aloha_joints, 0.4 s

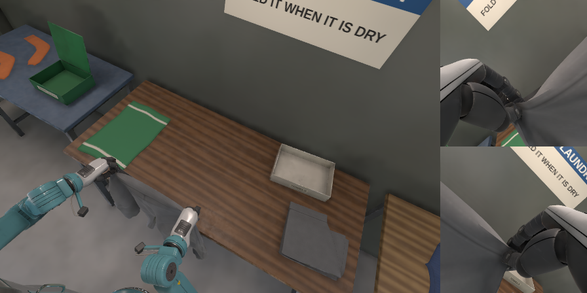R joints 44 20 -25 135 8 -103 32, 493 -162 392, 47 2 -88, 88 3 47, 0, tips 18 48 121, 21 56 126, 6 52 124. L joints 46 24 -29 135 11 -103 38, 492 163 391, 47 -1 -88, -88 3 -47, 0, tips 14 -49 121, 23 -57 125, 4 -56 124. Torso joints 408. Base. Camera 274 -298 1166, 54 20 -81, 47 -88 10
[0.809, 0.427, -0.505, 2.358, 0.184, -1.792, 0.659, 0.00, 0.014, -0.049, 0.121, 0.023, -0.057, 0.125, 0.004, -0.056, 0.124, 0.764, 0.343, -0.437, 2.355, 0.136, -1.801, 0.558, 0.00, 0.018, 0.048, 0.121, 0.021, 0.056, 0.126, 0.006, 0.052, 0.124, 0.408, 0.000, 0.000, 0.000]

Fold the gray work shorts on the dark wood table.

[0.809, 0.427, -0.504, 2.359, 0.184, -1.793, 0.659, 0.00, 0.020, -0.075, 0.105, 0.020, -0.033, 0.113, 0.005, -0.046, 0.119, 0.764, 0.343, -0.438, 2.356, 0.135, -1.802, 0.558, 0.00, 0.021, 0.076, 0.104, 0.019, 0.030, 0.112, 0.005, 0.043, 0.119, 0.408, 0.000, 0.000, 0.000]
